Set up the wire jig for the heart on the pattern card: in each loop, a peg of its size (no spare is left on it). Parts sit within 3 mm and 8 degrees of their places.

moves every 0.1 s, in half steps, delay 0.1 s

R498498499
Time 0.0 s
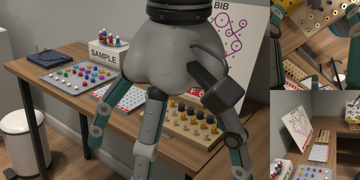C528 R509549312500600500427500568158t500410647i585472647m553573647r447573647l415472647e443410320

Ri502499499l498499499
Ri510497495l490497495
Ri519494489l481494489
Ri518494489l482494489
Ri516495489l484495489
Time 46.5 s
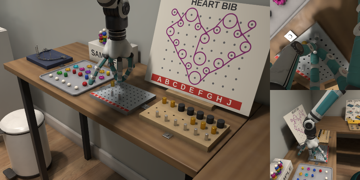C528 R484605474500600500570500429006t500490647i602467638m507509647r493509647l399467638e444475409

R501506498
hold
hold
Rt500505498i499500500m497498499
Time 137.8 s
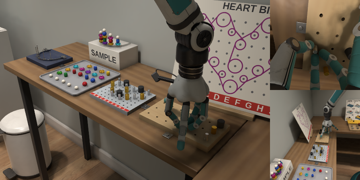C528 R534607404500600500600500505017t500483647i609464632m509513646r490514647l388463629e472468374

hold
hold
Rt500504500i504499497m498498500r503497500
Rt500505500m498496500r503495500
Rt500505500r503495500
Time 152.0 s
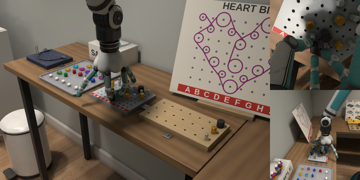C528 R480605448500600500550500413027t500478647i603467637m512517647r487517647l397467637e445460399

R557478449500480500500t500502499i506498495r501499499l494498495
R570492439500474500500t500503499i505499495m499498500r502498499l495498495
R576498435500472500500t500503499i503499498m499498499r502498499l497499498
R576498435500474500500t500504498i498501502m499497498r503497498l502501502
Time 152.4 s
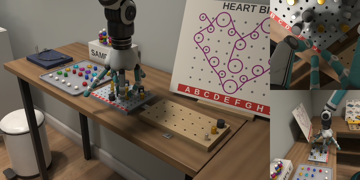C528 R491601438500600500562500422024t500480647i611464631m511517647r488516647l389464631e450457392

R575498434500474500500t500502500i501500499m498497500r502498500l499500499
R575498434501472498500t500501499i500500501m499498499r501499499l501500500
R576498435501472498500t500501500i497501503l503501503
R575500434498472499500t500498501i502499499m500501501r499501501l498499499
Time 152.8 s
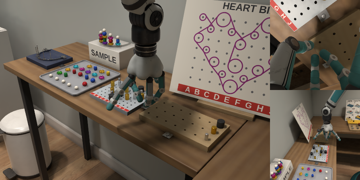C528 R508601424500600501577501436018t500483646i611464630m510514646r490514646l389464630e458459384

R575500434498472499500t500501500i499500500m499499500r501499500l500500501
R574498436500474500500i499500501l502501502
R574498436500474500500t500500501i502499498m500499500r500500501l499500499
R575498434499472497500t500501500i503499497m500499500r500499500l499499498
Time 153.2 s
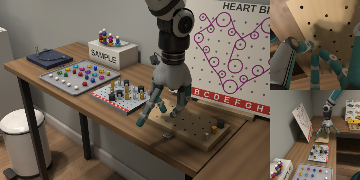C528 R525601410499600500589501454016t500484646i609465633m509513646r491513646l389464631e466462376

R574498436499472497500t500502499i501500499m499499499r501499499l501500500
R570500441500476500500t500500501i503499497m500501500r500500501l497499497
R552502455500482500500t500499501m500501501r500501501l496499496
R530506472501488498500i504499496m501501501l496499496
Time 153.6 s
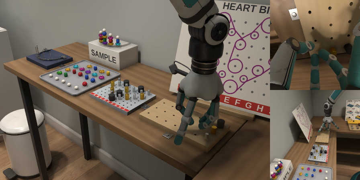C528 R542601396500600500596501473015t500485646i609464632m509512645r491513646l392465634e474468369

R512514488l496499496
R502522496l496499496
R497520501498500499500i503499497l496499496
R497516501
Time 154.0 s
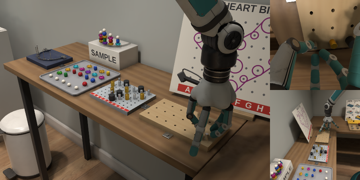C528 R546605392500600501598500478017t500484647i610464632m510513646r491514647l391465633e477472367

hold
R498500499
hold
hold
hold
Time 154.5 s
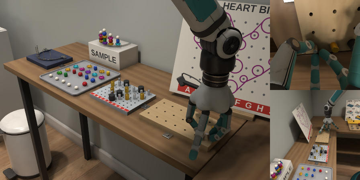C528 R546607393500600500598500479017t500484647i611464631m510513646r491514647l391465633e477473367

hold
R496498500
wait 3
Rt500504500i502499498m498498500r502496500l496498496
Rt500505500m497496500r503495500
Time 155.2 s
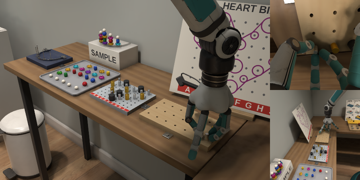C528 R546607393500600500598500479017t500484647i611464631m510513646r491514647l391465633e477473368

Rt500505500
Rt500506500i501500499m497496500r504495499
Rt500505500m497496500r504495500
Rt500502499m499499499r501498499
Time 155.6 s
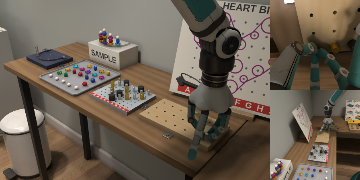C528 R546607393500600500598500479006t500490648i612463630m507510647r493509648l390464632e477473368

Rt500504497i499500500m498497497r503496497l499500499
R498500499i498501502l501500501
R498492499i497501502r503497497l502501501
R498476499l501501501
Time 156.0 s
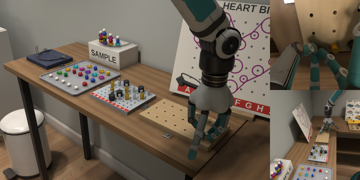C528 R546607393500600500598500479006t500490647i609465633m507509647r494508647l391464633e477473368

R489462510
R471454531i501500499r502497498l504501503
R451460553l503501503
R435474568500498500500
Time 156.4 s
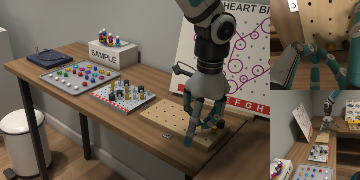C528 R543600396500600500598500479006t500490647i604466637m507509646r494509647l393465634e474467368

R428488575m498498499l502501501
R426494579l501500500
R426498579502498501500
R427498577l502500501
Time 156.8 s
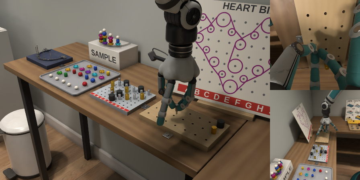C528 R526597415501600500598499480006t500490647i603467638m507510647r494509647l396466637e466461377

R427498577500498500500
R426498579
R426498579501498503500
R427498577
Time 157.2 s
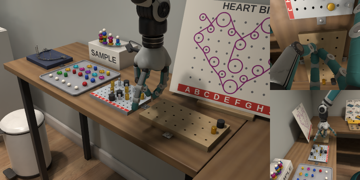C528 R510597433501600500598499481006t500490647i603467638m507510647r494509647l398467638e458460386

R428498575500498500500
R427498577500498500500
R429502578502498501500
R429510578
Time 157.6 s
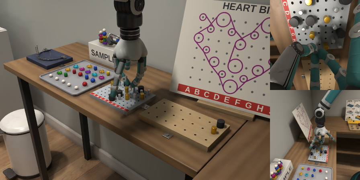C528 R494597450500600499598500482006t500490647i603467638m507510647r494509647l398467638e449460395

R433518573502498501500
R440526563
R457526544
R480522520
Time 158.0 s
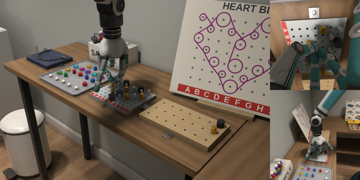C528 R480602466500600500599500484006t500490647i603467638m507510647r494509647l398467638e443465404

R497514503
hold
R499498497
hold
hold
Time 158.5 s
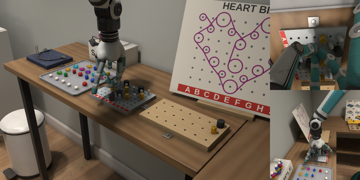C528 R478605468500600500599500483006t500490647i603467638m507510647r494509647l398467638e442468407

hold
hold
R502498496
R502498495m497498498r503497498
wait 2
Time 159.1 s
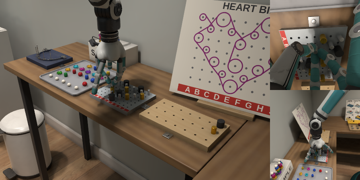C528 R478605468500600500599500484006t500490647i603467638m507510647r494509647l398467638e442468407

hold
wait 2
R499502497
R499504497
R499506497
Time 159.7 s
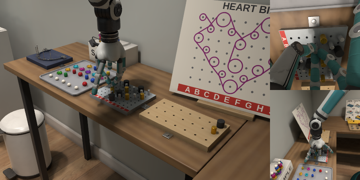C528 R478605468500600500599500483006t500490647i603467638m507510646r494509647l398467638e442468407

R501506498
R501504498
hold
hold
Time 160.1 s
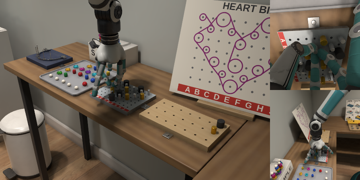C528 R478607468500600500599500483006t500490647i603467638m507510646r494509647l398467638e442470407

R500502496
R500506496t500502499i503499498m498498499r502498499
R499506497t500501500i501500499m499499500r501499500
R501504498t500499500i501500500m500501500r500500499
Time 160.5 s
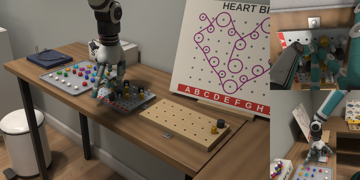C528 R478608467500600500599500483006t500490647i604467637m507510647r493509647l398467638e443470407

Ri499500501r500500499
Rt500499499m501501499r499501499
Rt500499500m501501500
R499496497t500497500m502503500r498503500
R499490497t500496500i502500499l498499499
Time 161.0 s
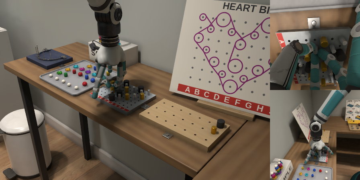C528 R478608467500600500599500483009t500488647i603467638m508511646r492510647l398467638e443471408

R499480497i505498495m501501500l494498495
R501464498i506498495l492498494
R499448497t500498500i504498497r499501500l493498494
R490432487t500495500i504499497m502503500r497504500l495499496
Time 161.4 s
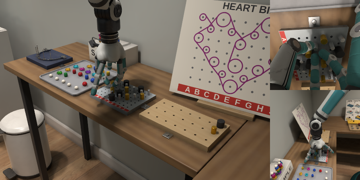C528 R478604468500600500599500483015t500485647i605466636m509513647r491512647l393465634e442468406

R480422476t500492500i504498496m504506500r496506500l497499497
R467424461t500490500i505498495m506508500r494508500l498499498
R455430448t500489500m507510500r493509500
R448442440t500490500m507509500r494509500l499500499
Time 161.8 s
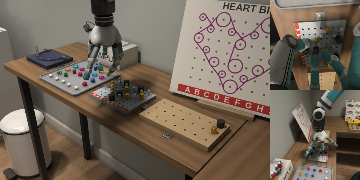C528 R474589463500600501599500483028t500477647i609464633m513518646r487518647l388464630e437455399

R448454440
R460468452
R473482466
R486492483i504499496
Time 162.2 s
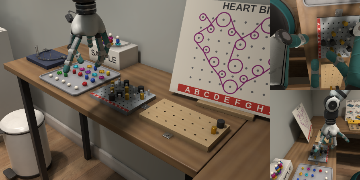C528 R463578451500600501599500483049t500467647i610464632m519526646r481526647l388464629e429442388

hold
hold
hold
R500498496 B501500500
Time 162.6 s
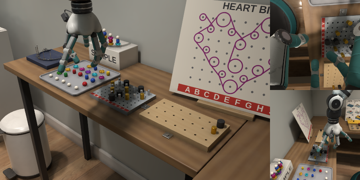C528 R461578449500600500599500483050t500467647i610464632m519527646r481526647l387464629e428441387

B507501500
B518504500
B529506500
B537507500
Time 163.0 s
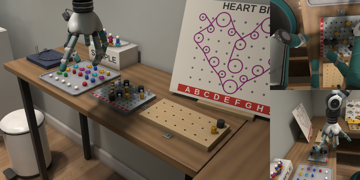C528 R463577451500600501599500483050t500467647i610464632m519527646r481526647l387464629e430441390

B539507500
B537507500
B530506500
B519504500
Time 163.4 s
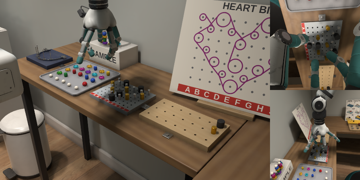C528 R471578465500600500599500483050t500467647i610464632m519527646r481526647l387464629e439441404

hold
hold
hold
hold
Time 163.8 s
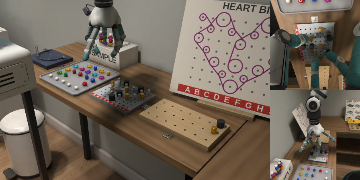C528 R475577470500600500599500483050t500467647i610464632m519527646r481526647l387464629e441440408

hold
hold
hold
hold
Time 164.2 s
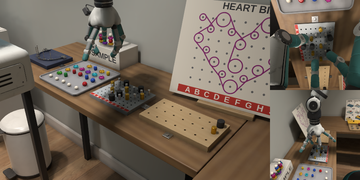C528 R475578470500600500599500483050t500467647i610464632m519527646r481526647l387464629e441441409

R505498498499494497500t500502500i503499497m499499500r501498500
R516500498498488495500t500505500m497496500r503496500
R524502500495482491500t500505500m495493500r503496500
R532504501494476489500t500505500m497496500r503496500
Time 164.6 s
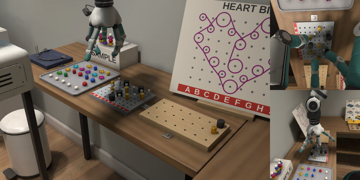C528 R476578471502600499599498488046t500469647i610464632m519525646r482525647l387464629e441441409

R535504500493472486500t500505500m497496500r503496500
R537502501493472486500t500502500m499499500r501499500
R537502501490470487500t500504499i500500499m498497499r502497499l502500502
R538504499490472489500t500502500i502499498m499498500r501498500l499500500
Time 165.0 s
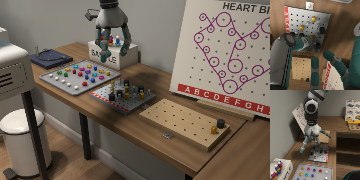C528 R483579471511599496599490506035t500475647i611464631m515521647r485521647l387464629e443443411

R537504501490472489500t500503499i502499498m499498499r502498499l501500501
R537504501489472486500t500501500i504499496m500500501r500499500l499500500
R537502501489472486500
R535502500488472488500t500499501i504499496
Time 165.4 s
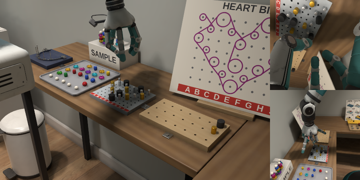C528 R493580472522597490593482531030t500478646i610464632m514519646r486519646l388464629e444446415

R537502501487472490500i502499498
R537504501487472490500
R538504499485474489500i504499496
R538504499483474488500i504499496l498499498
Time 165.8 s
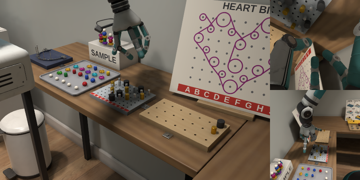C528 R501581472532594487582479553031t500477647i610464632m514519647r486519646l388464631e446450417

R537504501482474490500
R537504501482474490500
R537504501482474490500l500500499
R535502500482474492500
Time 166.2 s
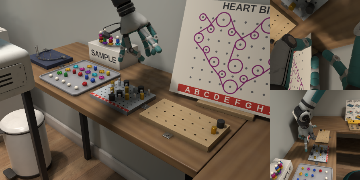C528 R510582473542589482568482571031t500477647i610464631m514519647r486519646l387463629e448454421

R538502499482476492500
R538504499482476492500
R537504501480476491500l500500501
R537504501480476491500
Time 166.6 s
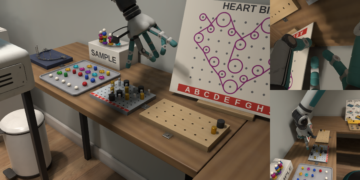C528 R518583473551583479552490585031t500477647i610464631m514519647r486519646l388464629e451459424

R535504500479478493500l500500501
R533504499479480493500
R526502500483484495500
R518500499489490495500l499500499
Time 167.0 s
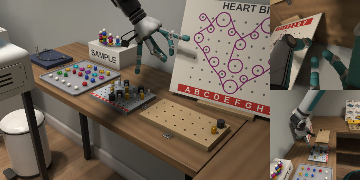C528 R527584474560576475537502593031t500477647i610464631m514519647r486519646l388464630e453464427

R510498498495494498500
hold
Rl498499498
hold
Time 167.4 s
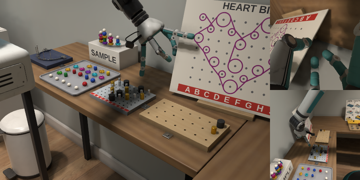C528 R529584474562574474532507595031t500477647i610464631m514519647r486519646l389464631e454466427

hold
hold
R502500495
R508500492
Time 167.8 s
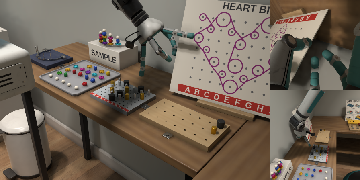C528 R529585474562574474532507595031t500477647i610464631m514519647r486519646l387463629e454466427

R514498489
R517498486
R520498485
R520498485
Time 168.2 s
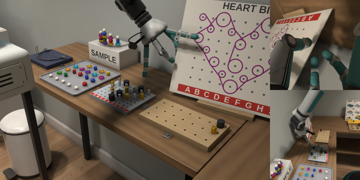C528 R532585472562574474532507595031t500477647i610464631m514519647r486519646l387463629e455466427

R520498485
R519498487
R514498489
R510498491503500499500
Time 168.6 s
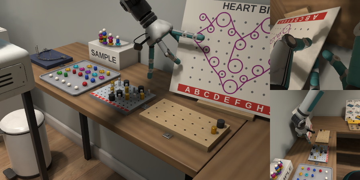C528 R537585469562574474532507595031t500477647i610464631m514519647r486519646l387463629e457466425

hold
R502498496500500500500
R499498497
Rt500504499i502499498m497496499r502498500
Rt500506499m496495499r503497500
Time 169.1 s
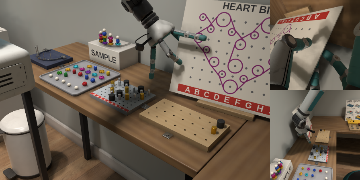C528 R538585469562574474532506595031t500477647i610464631m514519647r486519646l387463629e458466425

Rr503497500
Rt500504500m497496500r503496500
Rt500504500m497497500r503496500
Rt500504500m497496500r503496500
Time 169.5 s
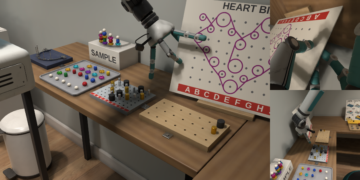C528 R537585469562574474532506595020t500483646i611464631m511514646r489516647l387463629e458466425

Rt500504500m497496500r503496500
Rt500504500m497496500r503496500
Rt500504500m497496500r503496500
Rt500504501m497496500r503495500
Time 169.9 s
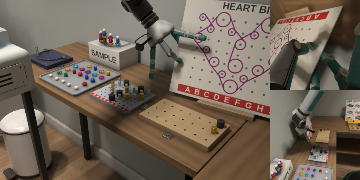C528 R537585469562574474532506595008t500488646i611464631m507510647r492511647l387463629e458466425

Rt500501500m496495500r504495499
Rt500499500m495494502r505494502
Rt500503498m497497498r505495500
Rt500507496i500501500m496496494r505495494l502501502
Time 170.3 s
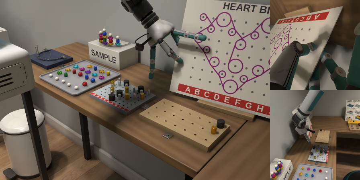C528 R537585469562574474532506595004t500489647i611464631m506507650r493507651l387463629e458466425

Rt500509496i496502504m495495493r506494491l506502506
Ri493502505m495496495l507502506
Rt500507497i493502505l507502506
Ri494502504l506502505
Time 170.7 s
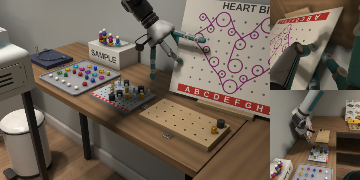C528 R537585468562574474532506595002t500492646i605466636m506507647r493507648l394465635e458466425

Rt500505497i494502504r505495496l504502503
Ri493502504l504501503
Ri493502504
R498496499i493502504
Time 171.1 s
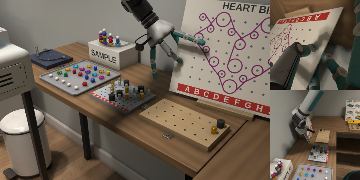C528 R537585469562574474532506595002t500492646i597469641m506507647r493507647l399467639e458466425

R494498504i493502504
R489498510500502500500
R482496516500504500500
R476496520500504500500m495493495
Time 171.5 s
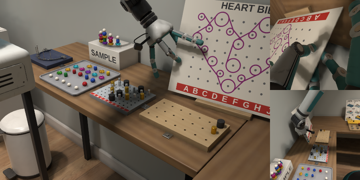C528 R536585470562574473533506594002t500492646i590471645m506507647r493507647l400467640e457467426

R475496522502504501500
R475496522502504501500
R476498520500504500500
R475498522500504500500
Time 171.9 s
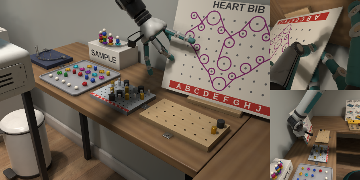C528 R531585475561574472536506593002t500492646i590471645m506507647r493507647l400467640e455468428

R475496522500504500500
R477496523500504500500
R477498523500504500500
R475498522502504501500
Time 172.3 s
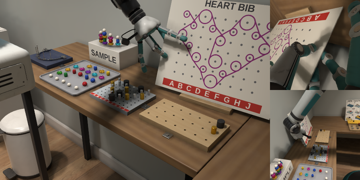C528 R525585481560574469539507592002t500491646i590471645m506507647r493507647l400467640e452471431

R476496520502504501500
R475496522500504500500
R475496522500504500500
R477498523500504500500
